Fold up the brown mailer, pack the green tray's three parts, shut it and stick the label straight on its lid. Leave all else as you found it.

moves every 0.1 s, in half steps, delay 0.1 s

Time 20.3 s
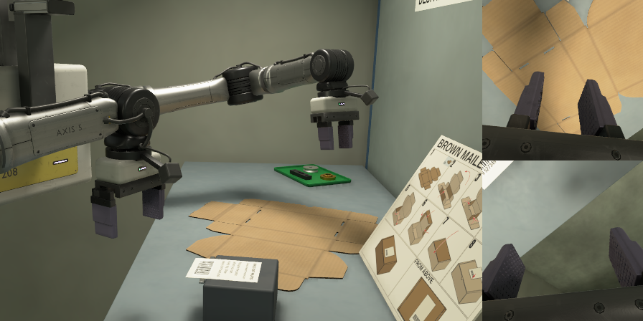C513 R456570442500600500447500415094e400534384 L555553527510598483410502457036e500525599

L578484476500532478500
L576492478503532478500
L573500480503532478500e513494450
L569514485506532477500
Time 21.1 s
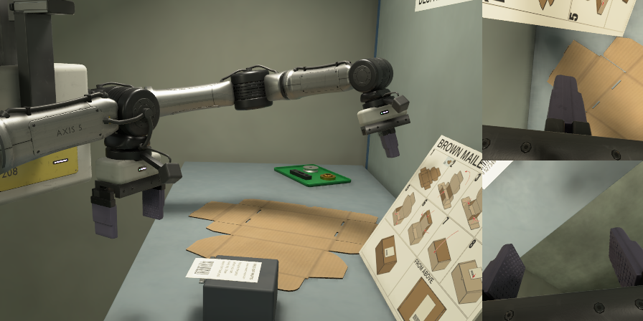C513 R456570442500600500447500415094e400534384 L584558519530593480405531503000e506526579

L549596495512526479500
L541604497511524481500e508544479
L536606498511520484500
L530608499510518485500
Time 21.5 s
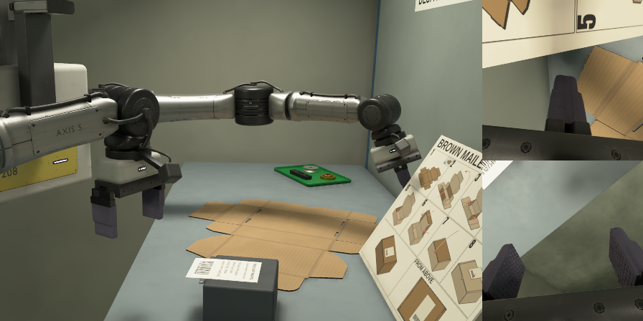C513 R456570442500600500447500415094e400534384 L593577518539590481412542522000e508535573

L524602500509514487500
L513566502507508490500
L504526501
hold
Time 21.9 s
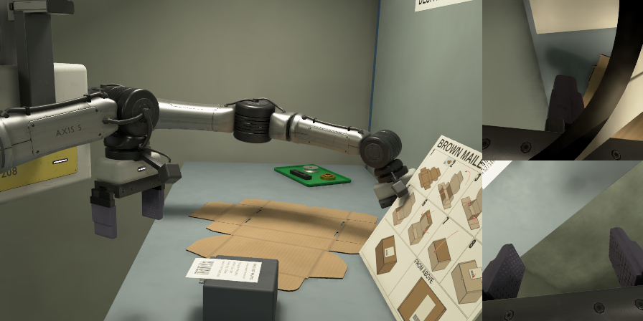C513 R456570442500600500447500415094e400534384 L597594518544588483418547532000e508545569

hold
hold
hold
L502526497
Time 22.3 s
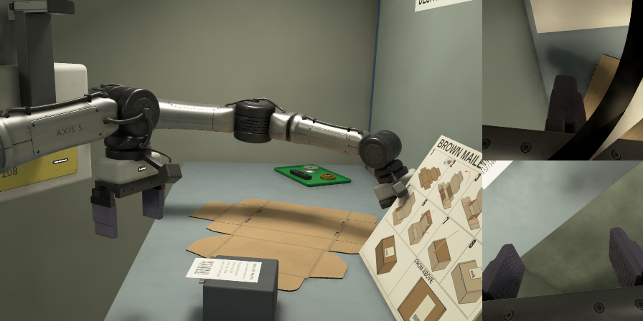C513 R456570442500600500447500415094e400534384 L598594518544588483418547532000e508545569

L505548496
L502558497
L500546497
L500534500500502500500
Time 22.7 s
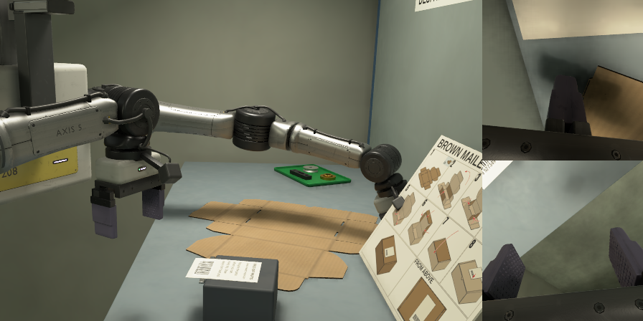C513 R456570442500600500447500415094e400534384 L598603517544588483418547532000e508549566

L502522501
L500512500500500500500
hold
hold
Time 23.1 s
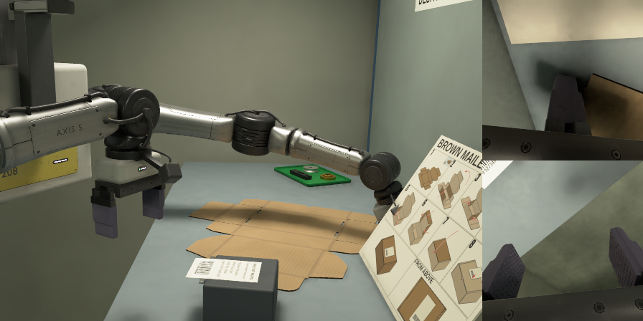C513 R456570442500600500447500415094e400534384 L598606518544588483418547532000e507552565

L500508500
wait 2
L494506501
L489506502
L482504505
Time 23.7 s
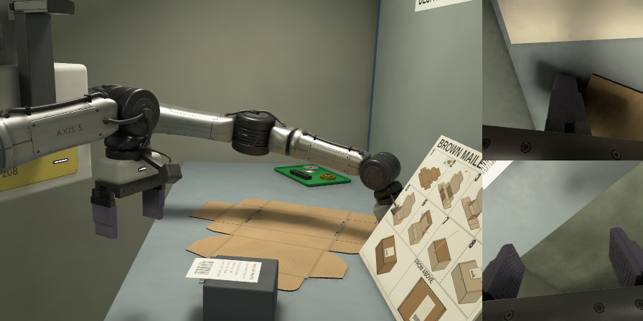C513 R456570442500600500447500415094e400534384 L598606518544588483418547532000e507552565

L480504508e501488527
L479504512
L480504515500498503500
L473504521500496503500
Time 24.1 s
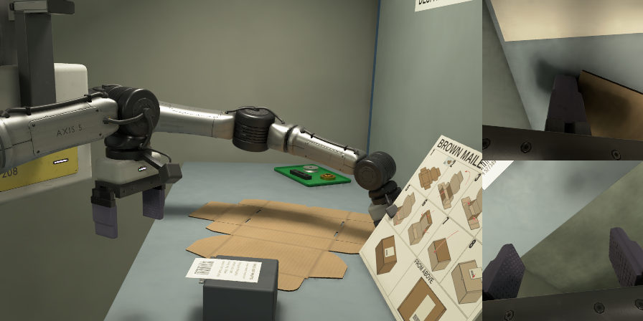C513 R456570442500600500447500415094e400534384 L595606519545588482418548532000e507550571

L472504522502496501500
L480504518
hold
L497504500499498502500
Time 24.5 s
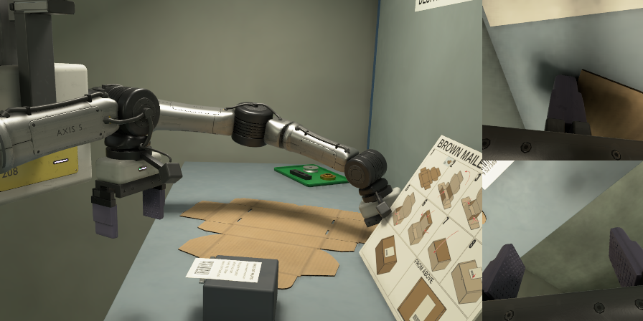C513 R456570442500600500447500415094e400534384 L591606522545588484417547531000e507549579

hold
L498504499500500500500
hold
L496504499
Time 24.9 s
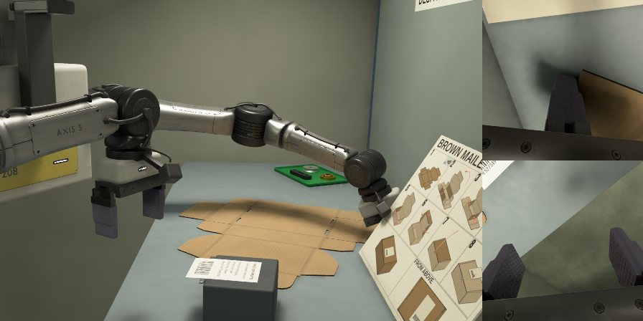C513 R456570442500600500447500415094e400534384 L591606523544588484417547530000e507549579

L489504505500498500500
L481504513500496500500
L466504528500494500500
L452504537500492503500
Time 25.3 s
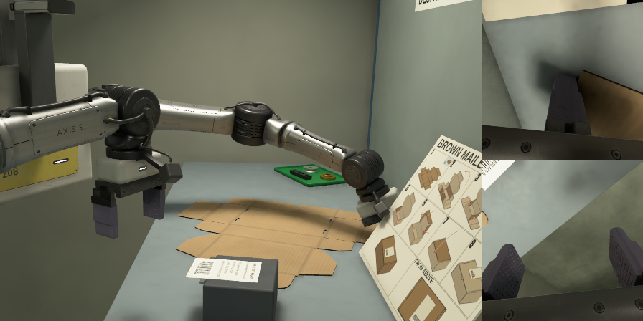C513 R457570442500600500447500415094e400534384 L589606524545588484417548529000e506548581

L445504544500492503500
L445504544502490501500
L446504543500490500500
L446506543500490503500e477488557
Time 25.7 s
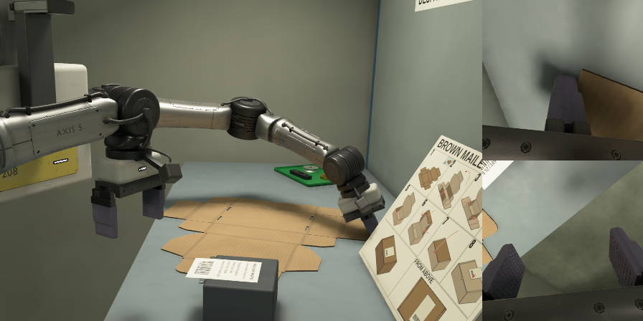C513 R456570442500600500447500415094e400534384 L579606532546588487415548524000e503547595

L445506544500490503500
L448506539500490503500
L464506526
hold
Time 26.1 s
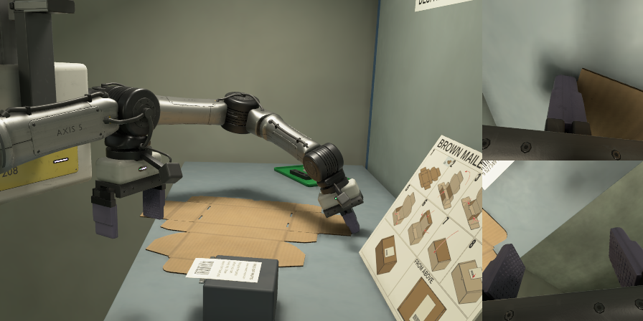C513 R456570442500600500447500415094e400534383 L569606540547588490414548517000e498545607

L496506502502500501500
hold
hold
L489506502502498501500
